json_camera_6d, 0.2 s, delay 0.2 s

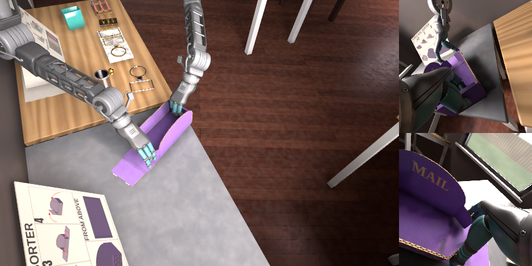R -211 63 920, -8 57 82, 76 56 -33, 91, tips 18 -10 123, 23 102 124, 4 90 125, -13 117 116. L -88 -99 1051, -7 58 81, 54 -66 52, 4, tips 16 -40 123, 22 -58 125, 4 -59 123, -12 -59 120. Base. Camera 1607, 7 -58 -81
{"right": {"position": [-0.211, 0.063, 0.920], "rotation": [0.646, -0.595, 0.479, 0.760, 0.563, -0.326], "gripper": 0.091, "thumb": [0.018, -0.010, 0.123], "index": [0.023, 0.102, 0.124], "middle": [0.004, 0.090, 0.125], "ring": [-0.013, 0.117, 0.116]}, "left": {"position": [-0.088, -0.099, 1.051], "rotation": [-0.838, -0.475, 0.268, 0.540, -0.659, 0.524], "gripper": 0.004, "thumb": [0.016, -0.040, 0.123], "index": [0.022, -0.058, 0.125], "middle": [0.004, -0.059, 0.123], "ring": [-0.012, -0.059, 0.120]}, "base": [0.000, 0.000, 0.000]}

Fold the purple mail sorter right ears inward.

{"right": {"position": [-0.211, 0.063, 0.921], "rotation": [0.647, -0.593, 0.480, 0.759, 0.564, -0.325], "gripper": 0.060, "thumb": [0.019, 0.012, 0.123], "index": [0.023, 0.097, 0.126], "middle": [0.004, 0.074, 0.125], "ring": [-0.013, 0.117, 0.116]}, "left": {"position": [-0.089, -0.098, 1.053], "rotation": [-0.840, -0.472, 0.268, 0.539, -0.660, 0.523], "gripper": 0.000, "thumb": [0.019, -0.067, 0.110], "index": [0.020, -0.044, 0.120], "middle": [0.004, -0.053, 0.121], "ring": [-0.011, -0.053, 0.117]}, "base": [0.000, 0.000, 0.000]}
